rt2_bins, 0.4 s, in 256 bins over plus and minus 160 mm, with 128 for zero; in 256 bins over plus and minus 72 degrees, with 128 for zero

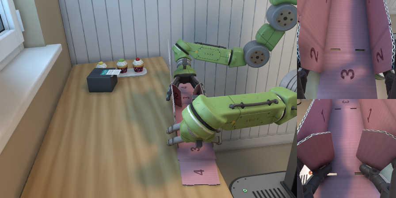R 456 -99 832, 12 83 -55, 99 -15 -1, 126, tips 19 -69 149, 18 73 147, -18 31 148, -18 -35 150. L 498 160 840, -11 -69 -71, -99 16 0, 126, tips 19 74 147, 18 -74 147, -18 -74 147, -18 74 147. Base. Camera 685 813 1326, -8 -88 -46, -99 12 -6

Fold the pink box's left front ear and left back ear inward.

0 128 128 128 128 128 128 30 128 128 128 128 128 128 128 128 128 128 128 128 128 125 129 129 128 128 0 128 128 128 128 128 128 128 130 128 128 125 128 128 128 128
